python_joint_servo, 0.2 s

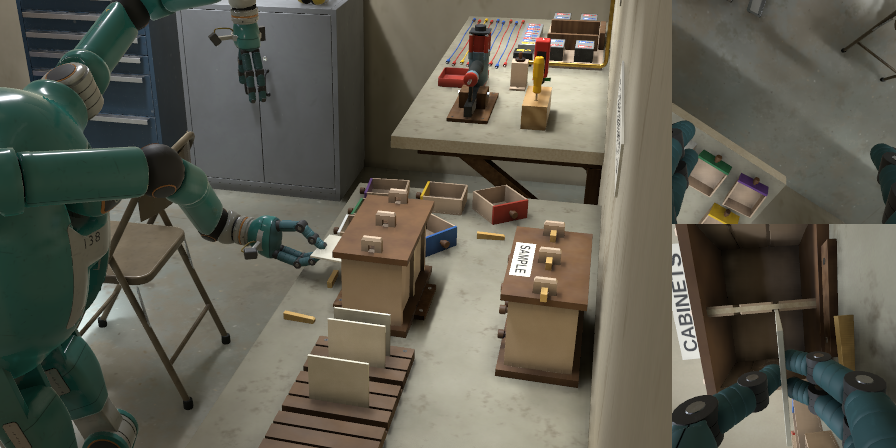R joints 105 -14 -124 63 38 -96 -41, 545 112 65, 96 -26 -8, -7 4 -100, 0, tips 0 -8 144, 12 6 146, -12 7 146. L joints 109 108 -81 103 111 -103 -46, 352 465 285, 1 0 -100, -41 91 0, 126, tips 0 75 145, 12 -74 147, -12 -74 147. Torso joints 479. Base. Camera 763 -1442 885, -10 89 -44, 99 11 -2
right.servo_j([1.833, -0.243, -2.158, 1.096, 0.656, -1.676, -0.719])
right.gripper.move(0.000)
right.move_thumb(0.000, -0.008, 0.144)
right.move_index(0.012, 0.006, 0.146)
right.move_middle(-0.012, 0.007, 0.146)
left.servo_j([1.908, 1.883, -1.421, 1.796, 1.940, -1.799, -0.795])
left.gripper.move(0.126)
left.move_thumb(0.000, 0.075, 0.145)
left.move_index(0.012, -0.074, 0.147)
left.move_middle(-0.012, -0.074, 0.147)
torso.move(0.479)
base.move(0.000, 0.000, 0.000)

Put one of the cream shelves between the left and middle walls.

right.servo_j([1.821, -0.219, -2.150, 1.116, 0.611, -1.670, -0.722])
right.move_thumb(0.000, 0.017, 0.129)
right.move_index(0.012, -0.016, 0.134)
right.move_middle(-0.012, -0.013, 0.135)
left.servo_j([1.907, 1.882, -1.422, 1.795, 1.939, -1.798, -0.795])
